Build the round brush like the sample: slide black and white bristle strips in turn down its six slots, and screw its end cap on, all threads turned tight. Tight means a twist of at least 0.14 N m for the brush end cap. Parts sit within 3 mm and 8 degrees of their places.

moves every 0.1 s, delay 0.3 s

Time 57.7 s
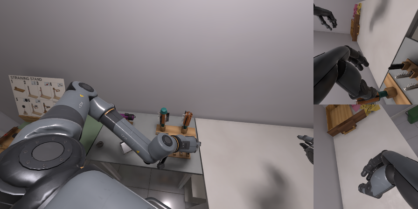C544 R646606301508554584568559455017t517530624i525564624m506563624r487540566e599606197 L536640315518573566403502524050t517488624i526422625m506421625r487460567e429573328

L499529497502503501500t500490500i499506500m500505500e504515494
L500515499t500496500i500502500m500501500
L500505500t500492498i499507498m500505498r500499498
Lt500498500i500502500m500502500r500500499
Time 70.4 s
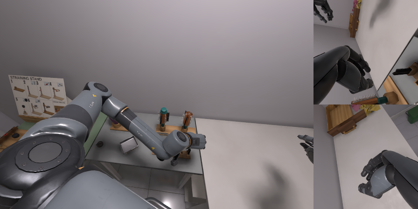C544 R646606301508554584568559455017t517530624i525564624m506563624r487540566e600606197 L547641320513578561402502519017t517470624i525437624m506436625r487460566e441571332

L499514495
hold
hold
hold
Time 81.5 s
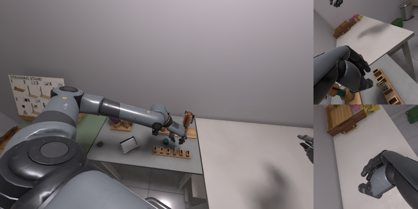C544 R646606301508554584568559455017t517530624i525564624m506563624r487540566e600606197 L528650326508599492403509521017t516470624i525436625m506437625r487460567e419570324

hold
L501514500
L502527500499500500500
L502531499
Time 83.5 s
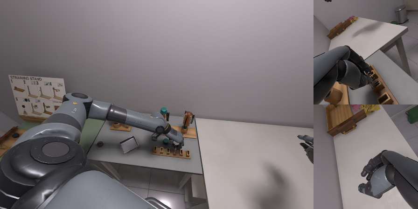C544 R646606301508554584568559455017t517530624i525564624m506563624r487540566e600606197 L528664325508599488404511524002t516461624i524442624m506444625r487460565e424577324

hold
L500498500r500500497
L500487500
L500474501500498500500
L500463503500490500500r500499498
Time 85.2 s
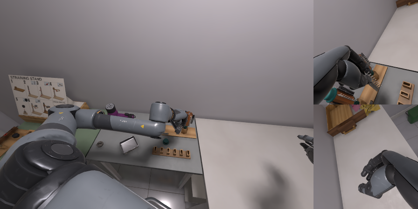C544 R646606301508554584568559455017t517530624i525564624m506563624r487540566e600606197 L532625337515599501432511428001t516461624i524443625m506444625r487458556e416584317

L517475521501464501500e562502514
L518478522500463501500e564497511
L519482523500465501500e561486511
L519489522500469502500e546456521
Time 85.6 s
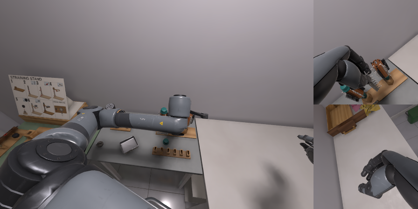C544 R646606301508554584568558455017t517530624i525564624m506563624r487540566e600606197 L538611347513599509484511402001t516461624i524443625m506444625r487458556e443591323

L517495522500472502500e535436525
L513498524500471501500e534440516
L514503526500470500500e540457503
L515507525500473499500e540473495
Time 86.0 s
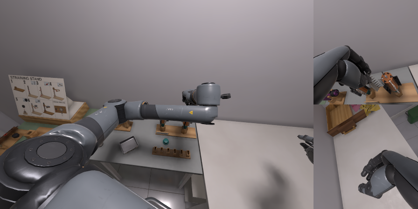C544 R646606301508554584568559455017t517530624i525564624m506563624r487540566e600606197 L545605355507599513527511404001t516461624i524443625m506444625r487458556e460583328

L513510520500481499500e533483493
L509509514500489500500e522491493
L504505507501495500500e511495496
hold
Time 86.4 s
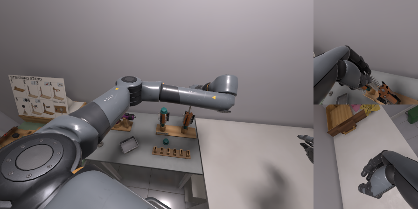C544 R646606301508554584568558455017t517530624i525564624m506563624r487540566e600606197 L552607367500599515567511427001t516461624i524443625m506444625r487458556e480562330

hold
L499499500
hold
hold
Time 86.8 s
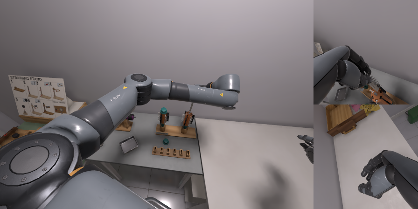C544 R646606301508554584568559455017t517530624i525564624m506563624r487540566e600606197 L554609370499599515572512432001t516461624i524443625m506444625r487458556e483560329

L503503500500501499500
L505505500501503499500
L504506500501503499500
L502506500501503499500
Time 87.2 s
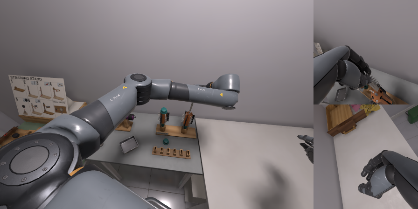C544 R646606301508554584568559455017t517530624i525564624m506563624r487540566e600606197 L554609370499599515572512431001t516461624i524443625m506444625r487458556e483560329

L500504500
L499502500t501492498i500505498r500499500
hold
hold
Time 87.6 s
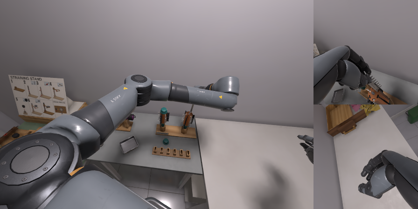C544 R646606301508554584568559455017t517530624i525564624m506563624r487540566e600606197 L555611370501599517569511429001t516461624i524443625m506444625r487458556e483561329

hold
hold
L500500500499500500500
hold
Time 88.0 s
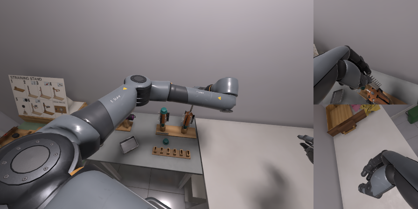C544 R646606301508554584568559455017t517530624i525564624m506563624r487540566e600606197 L555612370501599517569511428001t516462624i524443624m506444625r486457556e482562329

L500500500499500500500
L499502500
L498504500
L498505500
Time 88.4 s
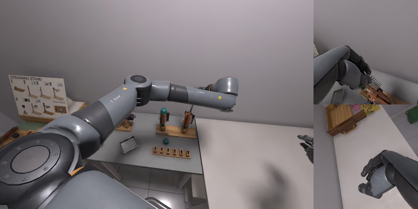C544 R646606301508554584568559455017t517530624i525564624m506563624r487540566e600606197 L555612370501599516569511428001t516462624i524443624m506444625r486457556e482562329

L500500500
hold
hold
hold
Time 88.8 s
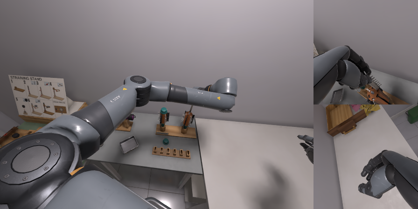C544 R646606301508554584568559456017t517530624i525564624m506563624r487540566e600606197 L555613370501599516569510428001t516462624i524443624m506444625r486457556e482562329

hold
hold
L496493499
L494486499
L495489500
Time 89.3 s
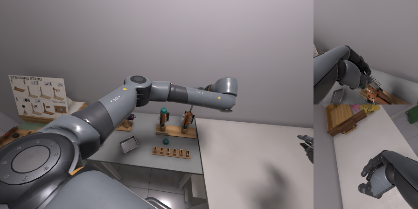C544 R646606301508554584568559455017t517530624i525564624m506563624r487540566e600606197 L555612370501599515569510428001t516462624i524443624m506444625r486457556e482562329

L498496500
hold
hold
L504503500499498499500
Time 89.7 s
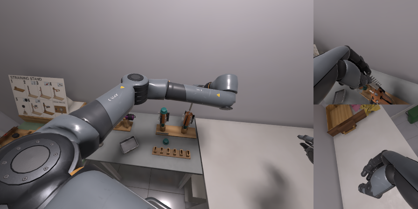C544 R646606301508554584568559456017t517530624i525564624m506563624r487540566e600606197 L553609370501599515569510428001t516462624i524443624m506444625r486457556e480561330

L506506500498496499500
L505507500498497499500
L502506501498498499500
hold
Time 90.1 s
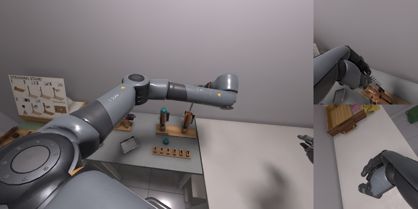C544 R646606301508554584568559455017t517530624i525564624m506563624r487540566e600606197 L555610370502599514571509430001t516462624i524443624m506444625r486457556e482561329

hold
hold
hold
L500500500
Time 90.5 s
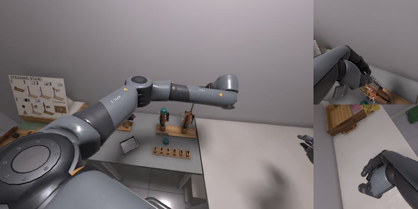C544 R646606301508554584568559455017t517530624i525564624m506563624r487540566e600606197 L555612370502599512572507431001t516462624i524443624m506444625r486457556e483562328

L499502501
L498504501
L497505501501499500500
hold
L501502499500500500500
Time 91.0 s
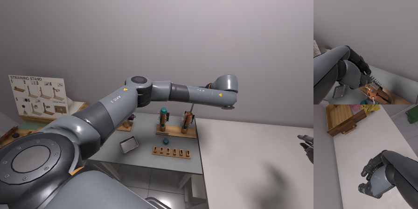C544 R646606301508554584568559455017t517530624i525564624m506563624r487540566e600606197 L555612370502599512572507431001t516462624i524443624m506444625r486457556e483562329

L502503499
L501504499
L500505500
L499505500
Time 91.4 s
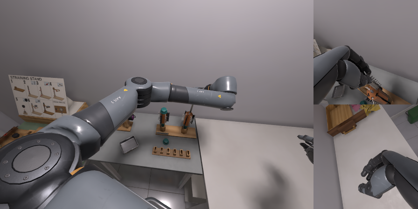C544 R646606301508554584568559455017t517530624i525564624m506563624r487540566e600606197 L555614370502599513573507432001t516462624i524443624m506444625r486457556e483563328

L499504500
hold
hold
hold
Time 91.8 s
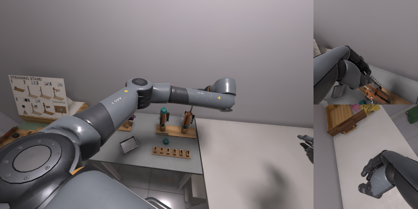C544 R646606301508554584568559455017t517530624i525564624m506563624r487540566e600606197 L555616370502599513573507432001t516462624i524443624m506444625r486457556e483564328

L500505500
L500512500
L500519500
L500523500e502507497
L500524500
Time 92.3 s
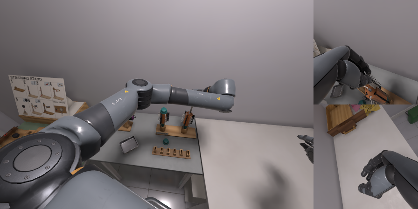C544 R646606301508554584568559455017t517530624i525564624m506563624r487540566e600606197 L555617370502599513573507432001t516462624i524443624m506444625r486457556e483565328

L499522500
L499517499
L500511499t501493498i500503499m500503498
L500506500t500498500i500501500m500501500
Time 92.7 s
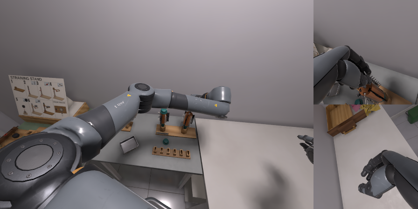C544 R646606301508554584568559455017t517530624i525564624m506563624r487540566e600606197 L555627370502599512573507432001t516462624i524443624m506444625r486457556e484568327

Lt500501500i500499500m500499500
Lt500501500i500499500m500499500
Lt500502500i500498500m500498500
Lt500502500i500497500m500497500
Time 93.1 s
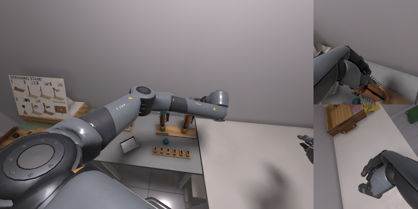C544 R646606301508554584568559455017t517530624i525564624m506563624r487540566e600606197 L555631370502599513573507432003t516462624i524443625m506444625r486457556e485571326

Lt500506499i500495500m500494500r500501502
Lt500505499i500497500r500501505
Lt501503499i500499500m500496500r500501505
Lm500499500r500501505
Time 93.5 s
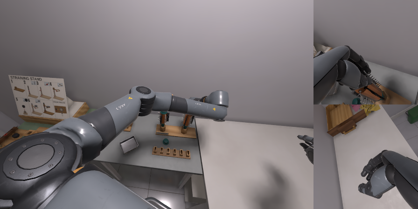C544 R646606301508554584568559455017t517530624i525564624m506563624r487540566e600606197 L555631370502599513573507432007t516465624i525440625m506442625r486457556e485571326

Lm500501500r500501505
Lr500501505
hold
hold
